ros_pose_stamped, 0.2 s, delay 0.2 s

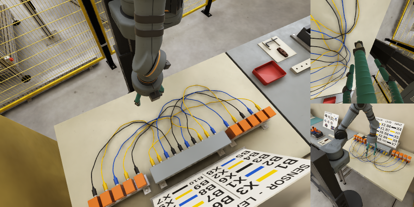R 377 -123 1053, -25 0 -97, -49 -86 13, 90. Base. Camera 730 -228 1683, -42 17 -89, 44 90 -4
pose: {position: {x: 0.3769, y: -0.1233, z: 1.0530}, orientation: {x: 0.957, y: -0.260, z: -0.124, w: 0.033}}
gripper: {position: 0.0896}
base: {forward: 0.0000, left: 0.0000, turn_left: 0.000}

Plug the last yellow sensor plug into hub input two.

finished: true
